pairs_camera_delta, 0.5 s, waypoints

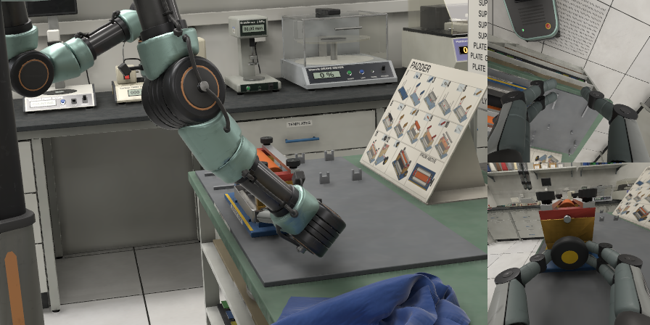R 77 90 1536, -18 -7 98, 98 -9 17, 47, tips 0 -32 144, 12 32 146, -12 32 146. L -198 -106 1867, 5 97 23, -47 -18 87, 36, tips 0 27 145, 12 -26 147, -12 -25 146. Base. Camera 1332, -5 -97 -23

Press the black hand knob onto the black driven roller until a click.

R: position x=+1 y=+1 z=-9 rotation rx=+0.2 ry=-0.1 rz=+0.0 grip=-14 thumb thumb_x=+0 thumb_y=+26 thumb_z=-8 index index_x=+0 index_y=-20 index_z=-5 middle middle_x=+0 middle_y=-20 middle_z=-5 | L: position x=-1 y=+0 z=+1 rotation rx=-0.1 ry=+0.0 rz=+0.0 grip=-1 thumb thumb_x=+0 thumb_y=+0 thumb_z=+0 index index_x=+0 index_y=+0 index_z=+0 middle middle_x=+0 middle_y=+0 middle_z=-1 | base forward=+0 left=+0 turn_left=+0.0
